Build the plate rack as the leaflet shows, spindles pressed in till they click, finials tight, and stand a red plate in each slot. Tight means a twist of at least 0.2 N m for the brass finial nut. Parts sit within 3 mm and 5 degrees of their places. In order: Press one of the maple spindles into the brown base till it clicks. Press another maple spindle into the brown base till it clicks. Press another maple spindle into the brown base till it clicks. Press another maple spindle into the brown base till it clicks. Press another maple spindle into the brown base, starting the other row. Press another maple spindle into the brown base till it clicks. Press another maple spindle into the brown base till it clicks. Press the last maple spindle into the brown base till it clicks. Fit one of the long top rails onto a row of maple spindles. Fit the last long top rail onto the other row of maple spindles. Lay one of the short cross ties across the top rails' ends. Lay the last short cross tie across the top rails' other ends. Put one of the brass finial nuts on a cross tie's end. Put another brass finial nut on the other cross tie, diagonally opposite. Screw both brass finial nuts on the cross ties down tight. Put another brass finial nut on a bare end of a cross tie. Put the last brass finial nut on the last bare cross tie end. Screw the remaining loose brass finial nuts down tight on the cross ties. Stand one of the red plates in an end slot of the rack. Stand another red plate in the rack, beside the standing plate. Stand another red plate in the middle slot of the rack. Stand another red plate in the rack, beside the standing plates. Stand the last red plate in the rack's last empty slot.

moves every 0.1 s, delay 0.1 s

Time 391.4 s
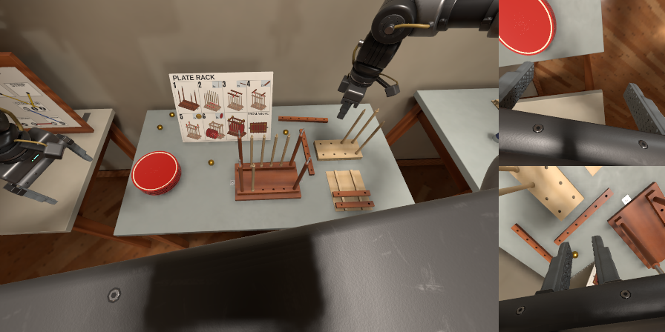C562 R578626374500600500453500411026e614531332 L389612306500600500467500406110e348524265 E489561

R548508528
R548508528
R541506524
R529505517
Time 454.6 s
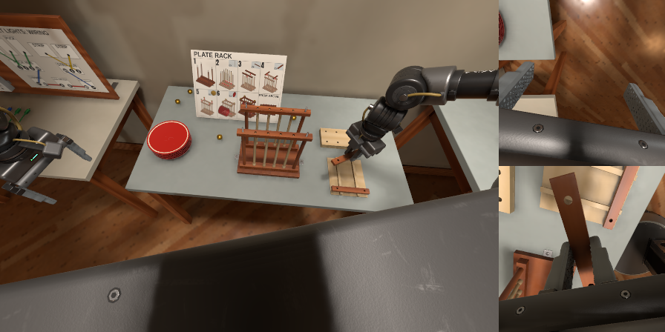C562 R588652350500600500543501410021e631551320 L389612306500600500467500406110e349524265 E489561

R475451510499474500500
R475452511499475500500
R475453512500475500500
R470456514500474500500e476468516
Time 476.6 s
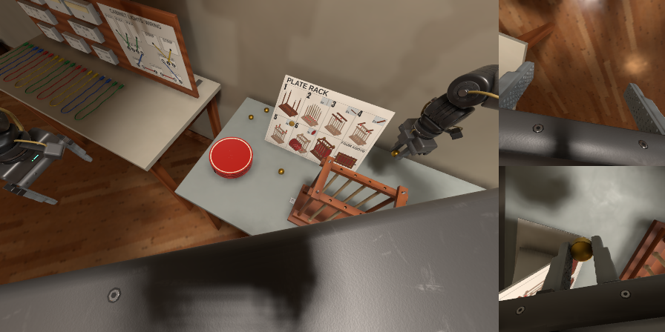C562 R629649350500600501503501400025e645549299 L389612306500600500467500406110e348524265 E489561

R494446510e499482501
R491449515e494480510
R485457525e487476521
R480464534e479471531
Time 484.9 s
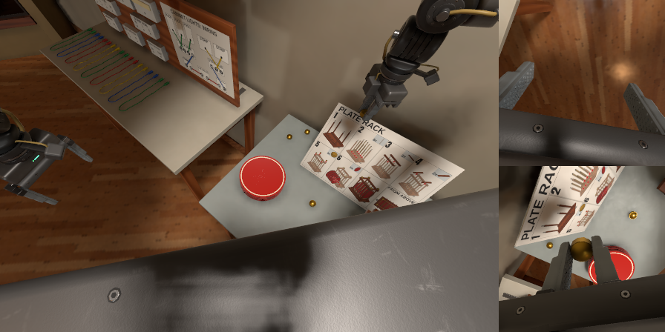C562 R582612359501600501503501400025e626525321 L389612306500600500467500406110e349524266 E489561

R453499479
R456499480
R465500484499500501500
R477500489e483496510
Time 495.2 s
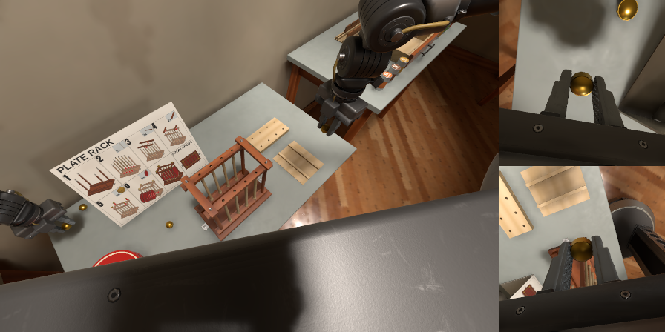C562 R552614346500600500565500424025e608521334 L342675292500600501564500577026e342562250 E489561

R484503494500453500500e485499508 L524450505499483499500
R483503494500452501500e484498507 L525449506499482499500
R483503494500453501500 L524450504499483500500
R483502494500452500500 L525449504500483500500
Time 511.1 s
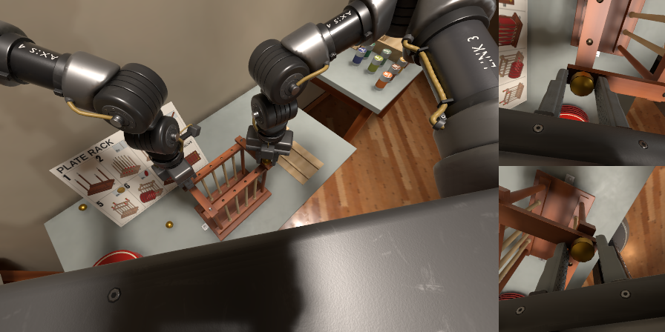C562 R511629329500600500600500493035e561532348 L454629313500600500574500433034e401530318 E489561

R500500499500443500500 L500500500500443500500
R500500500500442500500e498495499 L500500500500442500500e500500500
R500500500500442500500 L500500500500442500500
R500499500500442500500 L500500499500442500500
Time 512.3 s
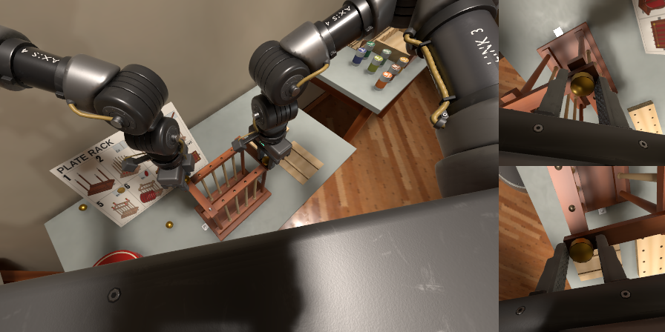C562 R511629329500600500428500569035e559528348 L454629313500600501485499599034e400533318 E489561

R500500500500444500500 L499500500500444500500
R500500500500456500500e497496499 L499500500500455500500e501499500
R501500499500469500500 L500500500500468500500
R500499500500483500500 L500500500500484500500
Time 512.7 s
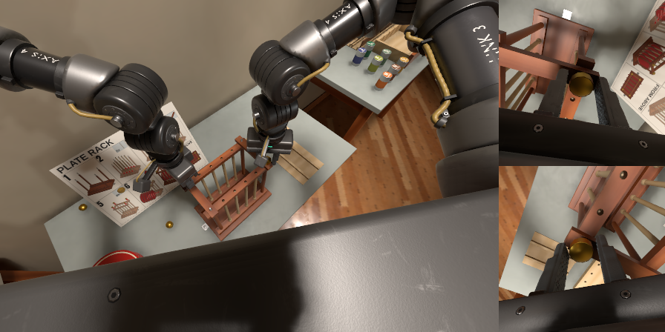C562 R511629329500600500400500501035e559526347 L454629313500600501422500562034e400533318 E489561

R500500500
hold
R500500500500501500466 L500499500500500500466
hold
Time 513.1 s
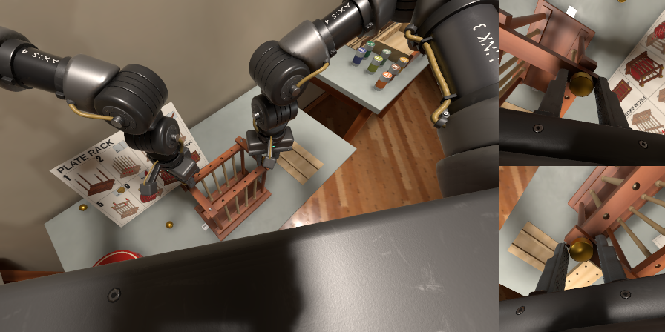C562 R511629329500600500401500486035e558526347 L454629313500600501414500550034e400533318 E489561

hold
R500500499
L500500500
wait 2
R500500499500522500500 L500500500500523500500
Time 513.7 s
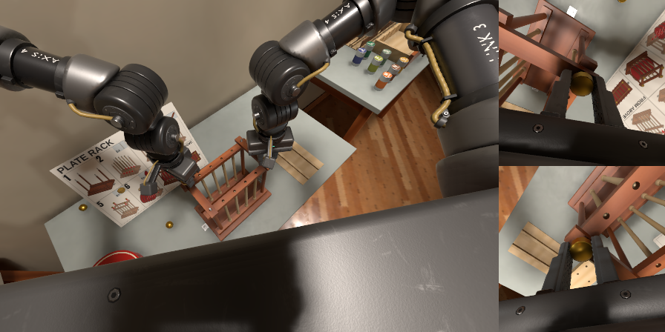C562 R511629329500600500401500487025e558526347 L454629313500600501413500550026e400533318 E489561

R500500499500545500500 L500500500500545500500
R500500499500557500500 L500500500500556500500e501498500
R500500499500557500500 L500500500500556500500
R500500499500557500500e500502500 L500500500500557500500
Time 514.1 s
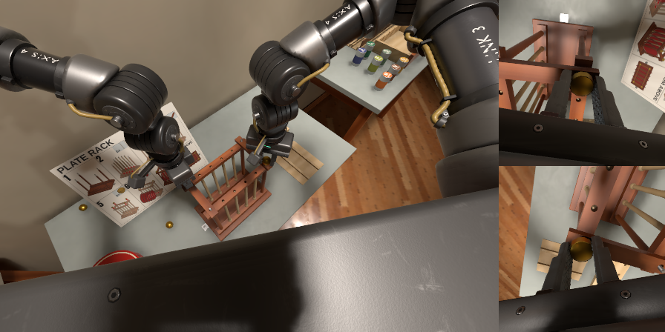C562 R511629329500600500407500536025e559527347 L454629313500600500448500585026e400533318 E489561

R499500499500557500500 L500500500500558500500
R499500499500557500500 L500500500500558500500
R499500500500558500500 L500500500501558500500e502497500
R499500500500558500500 L500500500501557500500
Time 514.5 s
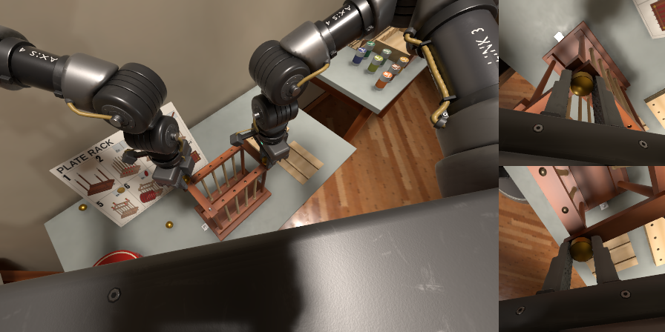C562 R511629329500600500461500592025e559528348 L454629313500600500526500596026e399533318 E489561

R499500500500557500500e502502501 L500500500501557500500
R499500500500558500500 L500500500500558500500
R499500500500557500500 L500500500500557500500
R499500500500558500500e500502500 L500500500501557500500e502497500
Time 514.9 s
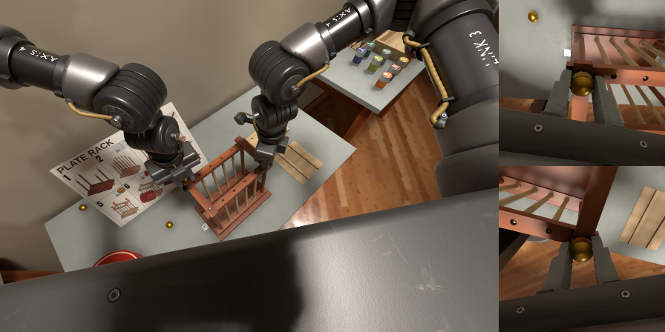C562 R511629329500600500540500592025e560530348 L454629313500600500588500547026e400532318 E489561

R499499500500557500500 L500500500501557500500
R499499501500557500500 L500500500500557500500
R499499501500557500500 L500500500500557500500
R500499501500557500500e501502500 L500500500500558500500e502497500
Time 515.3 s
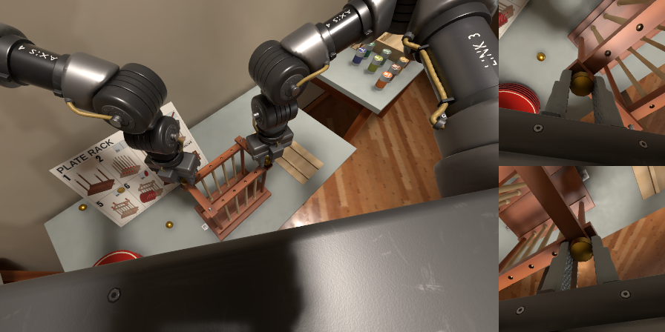C562 R511629329500600500594500534025e561531348 L454629313500600500595500469026e400531318 E489561

R500499501500557500500 L500500500501558500500
R500499501501558500500 L500500500501557500500
R500499501501557500500 L500500500500557501500
R500499501500557500500e500501500 L500500500500557501500e503497500
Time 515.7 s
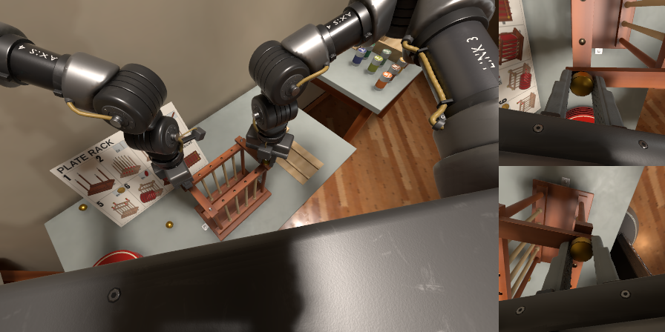C562 R511629329500600500589500455025e561533349 L454629313501600500543500410026e400531318 E489561

R500499501500557500500 L500500500501557501500
R500499501500558500500 L500500500501557500500
R500499500500557500500 L500499500500557500500
R501499500500558499500e500501500 L500499500500558500500e500497500
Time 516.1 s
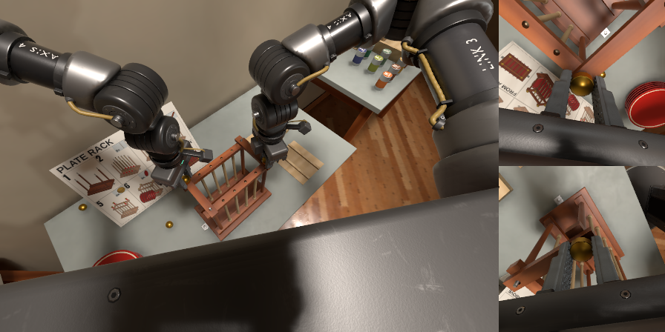C562 R511629329500600500529500404025e562534349 L454629313500600501465501407026e401530318 E489561

R501499500500556499500 L500499500500556500500
R501499500500544500500 L500499500500544500500
R501499500500531500510 L500499500500531500510
R500499500500516500500 L500499500500516500508
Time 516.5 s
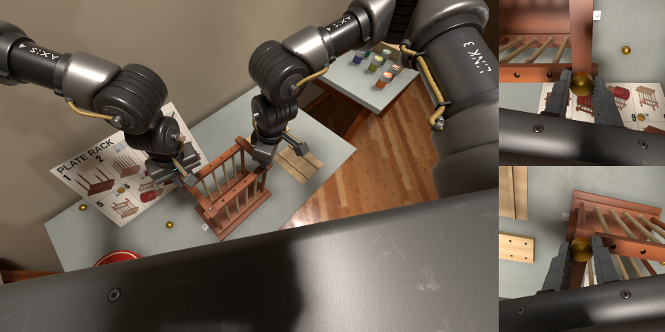C562 R511629329500600500456500410025e562536349 L454629313500600500410501456026e401530318 E489561

R500499499500506500500
R500500499
R500500500500496500500 L500500499500496500500
R500500500500477500500 L500500500500477500500e502498500
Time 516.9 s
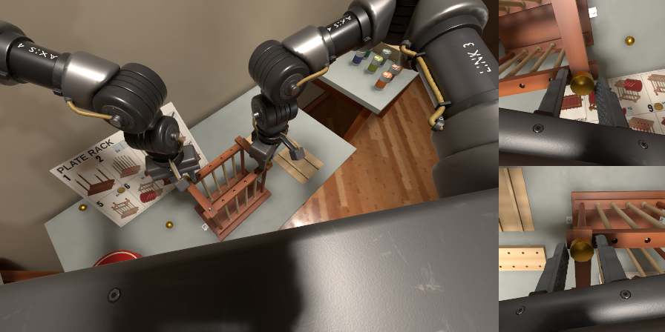C562 R511629329500600500443500418035e562536349 L454629313500600500405501469034e401530318 E489561

R500500500500456500500e497495499 L500500500500456500500
R500500500500444500500 L500500500500445500500
R500500500500442500500 L500500499500443500500
R500500499500442500500 L500500499500442500500
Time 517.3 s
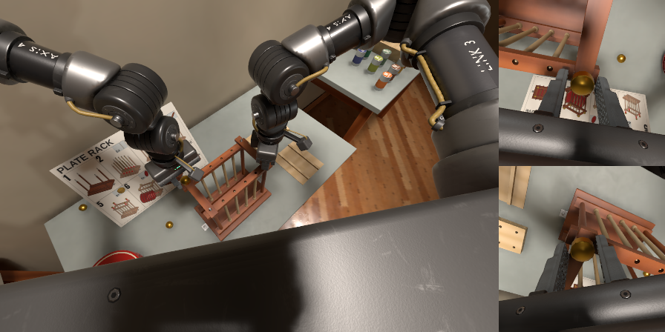C562 R511629329500600500491500400035e562535349 L454629313500600500432500427034e401530318 E489561

R500500499500442500500e497495499 L500500500500441500500e500500500
R500500500500442500500 L500500500500442500500
R500499500500442500500 L500500500500442500500
R500499500500441500500 L500500500500442500500
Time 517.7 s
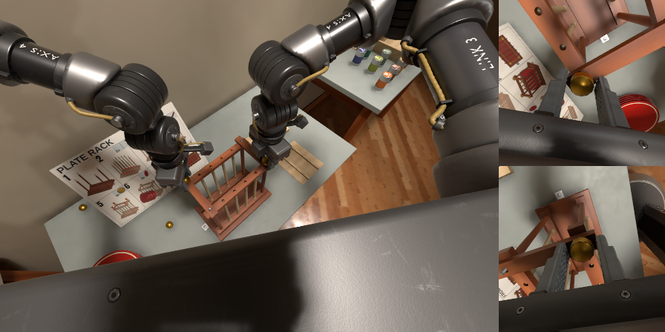C562 R511629329500600500567500426035e561533349 L454629313500600500507500400034e401530318 E489561

R500500500500442500500e498495499 L500500500500442499500e499499499
R500500500500442500500 L500500500500441499500
R500500500500442500500 L500499500500442500500
R500500499500442500500 L500499500500442500500
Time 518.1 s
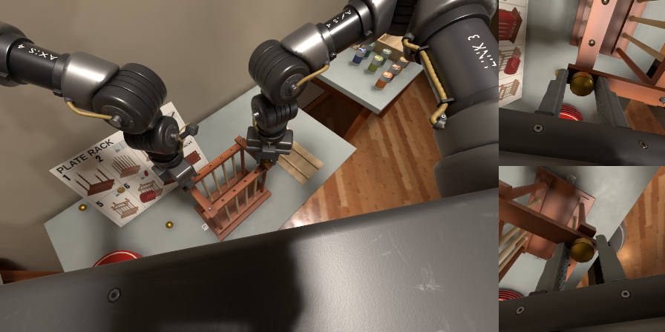C562 R511629329500600500600500499035e561531348 L454629313501600500579500438034e400530318 E489561

R500500500500441500500e497495499 L500500500500442500500
R500500500500442500500 L500500499500442500500
R500499500500442500500 L500500499500442500500e502499501
R500500499500442500500 L500500500500441500500
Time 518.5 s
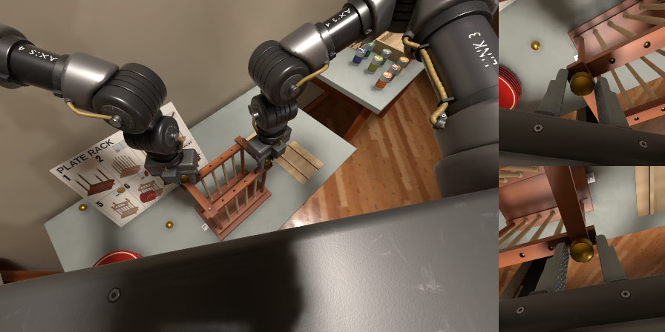C562 R511629329500600500569500573035e560530348 L454629313500600501599500515034e400532318 E489561

R500500500500441500500 L500500500500441500500
R501500500499442500500e498496498 L500500500500442500500
R500499500499441500500 L500500500500442500500
R500500500500442500500 L500500500500442499500e500499499
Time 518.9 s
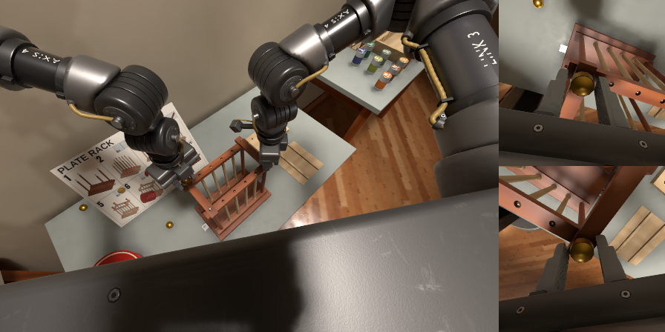C562 R511629329500600500493500600035e559529348 L454629313500600501555499583034e400533318 E489561

R500500500500445500500 L500500499500444499500
R500500500500455500500 L500499500500455500500
R500499500500469500500 L501500500499469500500
R500500500500484500500 L501500500499484500500
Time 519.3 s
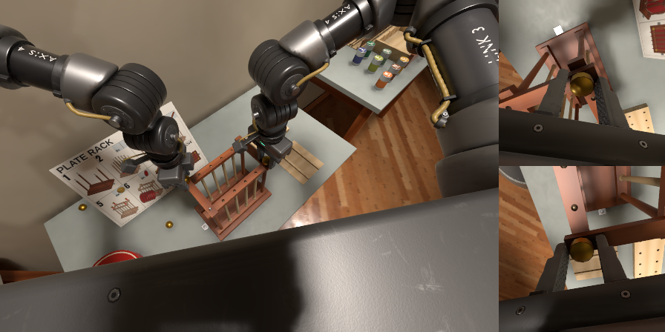C562 R511629329500600500426500568035e559528348 L454629313500600501483499599034e400532318 E489561

L500500500500494500500
hold
R500500500500500500466 L500500499500501500466
hold
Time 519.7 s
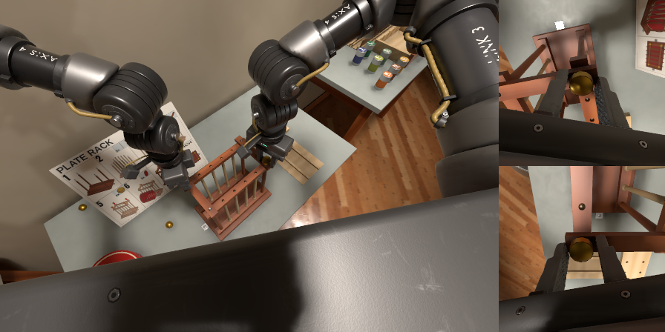C562 R511629329500600500417500556035e559527347 L454629313500600501469499595034e400532318 E489561

L500500500500500500500
hold
R500500500500504500500 L500500500500504500500
R500500500500523500500e500498500 L500500500500522500500
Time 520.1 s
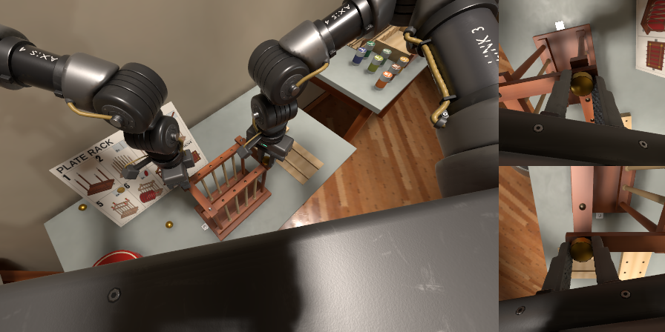C562 R511629329501600500417500556025e559528348 L454629313500600500469500595026e400532318 E489561

R500499500500543500500 L500500500500543500500
R500499500500554500500 L500500500500554500500
R500499500500556500500 L500500500500557500500e501497500
R500499500500557500500 L500500500500557500500
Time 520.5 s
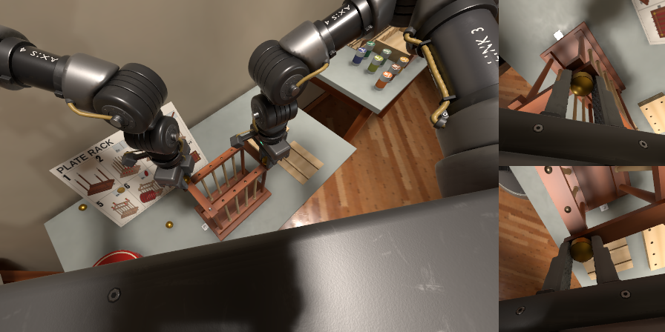C562 R511629329500600500454500589025e559528348 L454629313500600500518500598026e400533318 E489561

R500499500501557500500 L500500500500557500500
R500499500501557500500e500501500 L500500499500556500500
R500499500501557500500 L500500499500557500500
R500499500501556500500 L500500499501557500500e503496500
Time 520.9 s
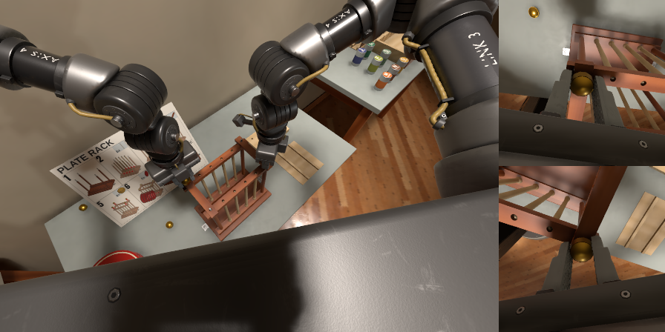C562 R511629329500600500533500594025e560530348 L454629313500600500584500555026e400532318 E489561

R500499500500557500500 L500500499501557500500
R500499500500557500500 L500500499500556500500
R500499500500557499500e500501500 L500500499500557501500
R500499500500557499500 L500499499500557501500
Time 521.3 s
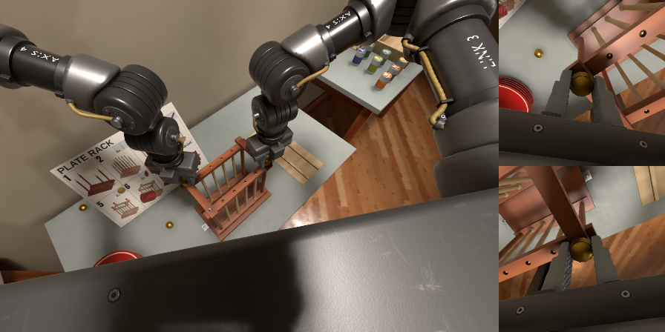C562 R511629329500600500591500542025e561532348 L454629313500600501598500478026e400532318 E489561

R500499500501557499500 L500499499500558500500
R500499500501557499500e499501500 L500499500500557500500e500496500
R500499500501557500500 L500499500500557500500
R500499500500556500500 L500499500500556500500
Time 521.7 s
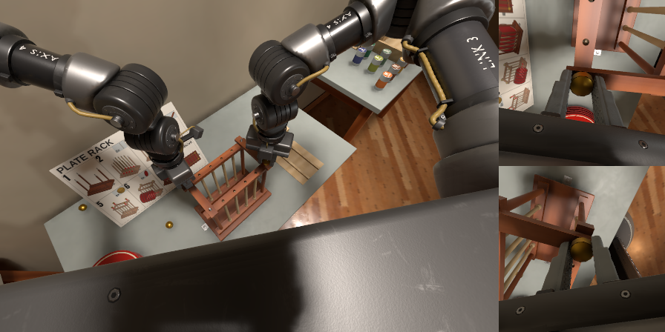C562 R511629329500600500593500463025e561533348 L454629313500600500551500414026e401531318 E489561

R500499500500556500500 L499499500500556500500
R500499500500557500500e500500500 L499499500500557500500e501496499
R500499500500557500500 L499499500500557500500
R500499500500557500500 L499499500501557501500
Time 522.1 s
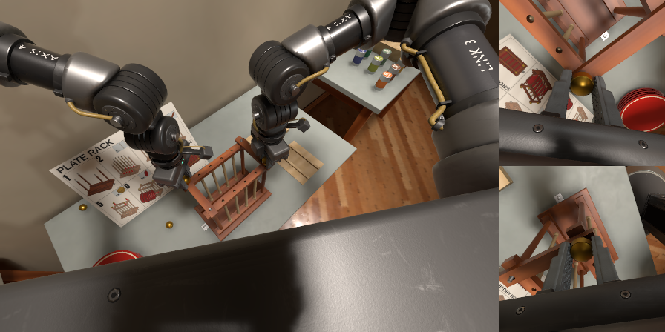C562 R511629329500600500539500408025e562534349 L454629313501600500474500404026e401530318 E489561

R500499500500555500500 L499499500501555501500
R500499500500544500500 L500499500500544500500
R500499500500531500500 L500499500500530500500
R500499500500517500500e498497499 L500499500500516500500
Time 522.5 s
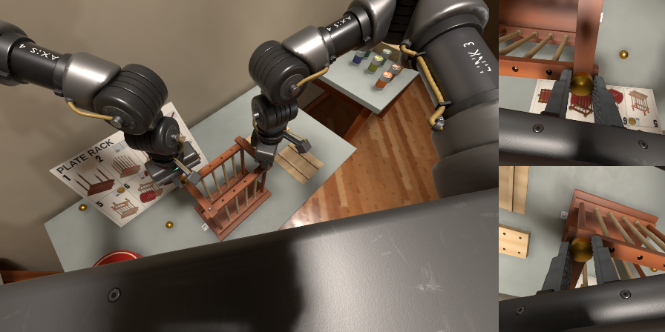C562 R511629329500600500466500406025e562536349 L454629313500600500415500447026e401530318 E489561

hold
L500499500500501500500
hold
hold
hold
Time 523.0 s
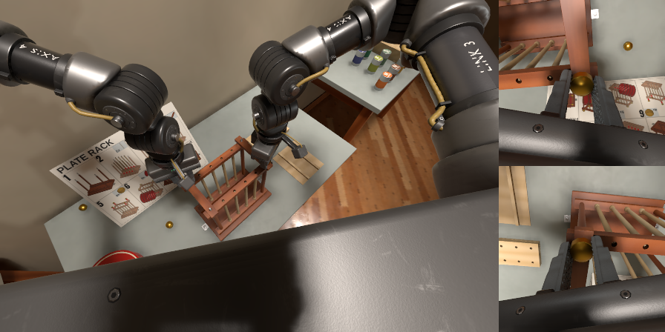C562 R511629329500600500453500412025e562535349 L454629313500600500409500459026e401530318 E489561

hold
R500498500 L500498500
hold
hold
R500498500500500500510 L500498500500500500510
L500498500500500500508
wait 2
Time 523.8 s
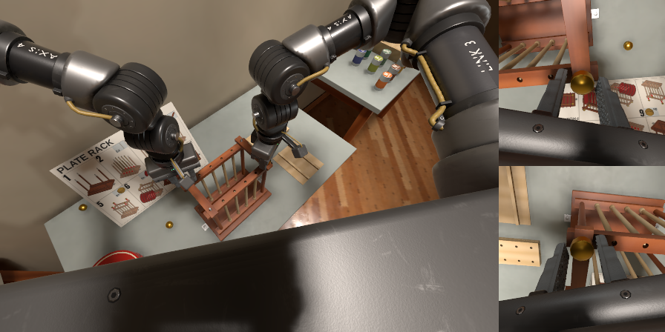C562 R511629329500600500453500412035e562535349 L454629313500600500409500459034e401530318 E489561

R500500499500489500500 L500500500500488500500e502497500
R500500500500469500500 L500500500500466500500
R500500500500453500500 L500500500500449500500
R501500500500447500500 L500500499500443500500
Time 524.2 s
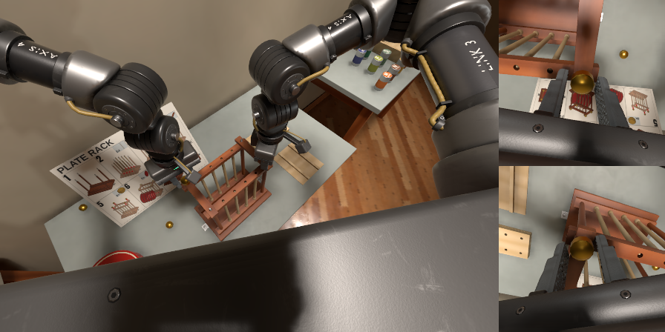C562 R511629329500600500479500402035e562535349 L454629313500600500425500434034e401529318 E489561

R500500499500447500500 L500500499500443500500e500500500
R500500499500446500500e497495499 L500500500500442500500
R500500500500446500500 L500500500500442500500
R500499500500447500500 L500500500500442499500
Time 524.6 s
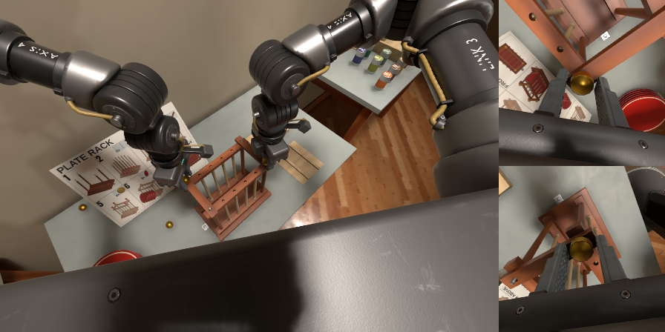C562 R511629329500600500552500415035e562534349 L454629313500600500497500400034e401530318 E489561

R500500500500447500500 L500500500500442499500
R500499500500447500500e496495498 L500499500500443500500e501499500
R500499500500447500500 L500500499500442500500
R500500500500447500500 L501500499500443500500
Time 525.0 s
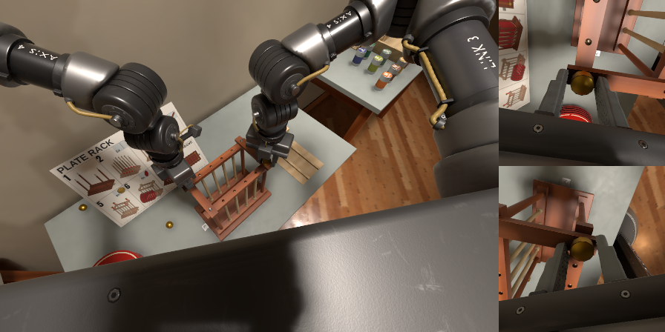C562 R511629329500600500596500473035e561532348 L454629313500600500571500430034e401531318 E489561

R500500500500447500500 L501500500500442500500
R500500500500446500500e498496499 L500500500500442500500e501499501
R500500500500447500500 L499500500500442500500
R500500500500446500500 L500499500500442500500
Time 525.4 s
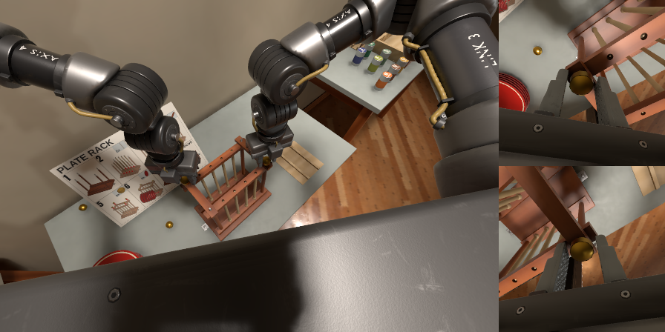C562 R511629329501600500588500547035e561531348 L454629313500600501600500504034e400531318 E489561

R500500499500447500500 L500500500500442500500
R500499500500447500500e499495499 L500500500500442500500e500500500
R500499500500447500500 L500500500500442499500
R500499500499447500500 L500499500500443499500
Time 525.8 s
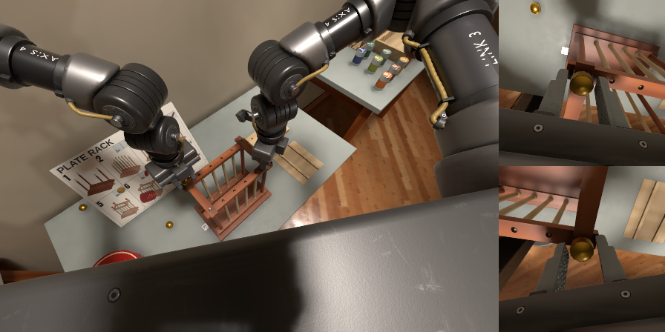C562 R511628329501600501532499595035e560530348 L454629313500600501565499576034e400532318 E489561

R500500499499447500500e500497500 L500500499500443500500
R500500500500447501500 L500500499499442500500
R500500500500447501500 L501500500499442500500e501499500
R501500500500447500500e499495499 L500500500500442500500
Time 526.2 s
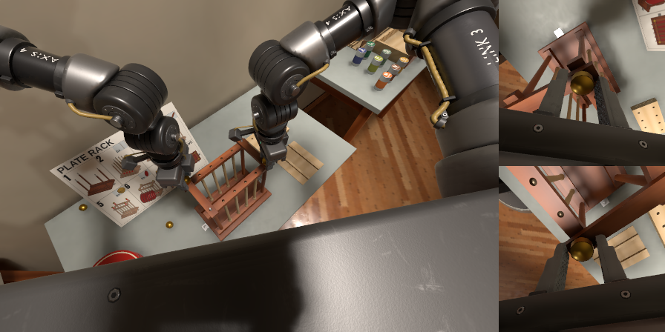C562 R511629329500600500459500591035e560529348 L454629313500600500489500599034e400533318 E489561

R500500500500453500500 L500500500500449500500
R500499500500464500500 L500499499500462500500
R500501499500477500500 L500500500500476500500
R500500500500489500500
